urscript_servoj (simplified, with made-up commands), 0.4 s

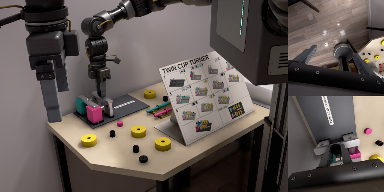R joints 73 51 -91 80 -73 -8 89, 519 -441 105, 0 0 -100, -49 87 0, 28. L joints 131 31 -130 89 -75 34 140, 560 333 439, 0 0 -100, 0 -100 0, 110. Torso joints 854. Camera 466 846 668, -9 -90 -42, -99 12 -4
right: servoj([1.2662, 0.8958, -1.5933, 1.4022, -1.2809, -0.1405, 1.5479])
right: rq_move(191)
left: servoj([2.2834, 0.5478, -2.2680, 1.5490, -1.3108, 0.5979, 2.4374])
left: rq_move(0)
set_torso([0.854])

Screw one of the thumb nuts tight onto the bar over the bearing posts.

right: servoj([1.2140, 0.8962, -1.4974, 1.3913, -1.3240, -0.1772, 2.5182])
right: rq_move(255)
left: servoj([2.2824, 0.5488, -2.2679, 1.5498, -1.3100, 0.5969, 2.4379])
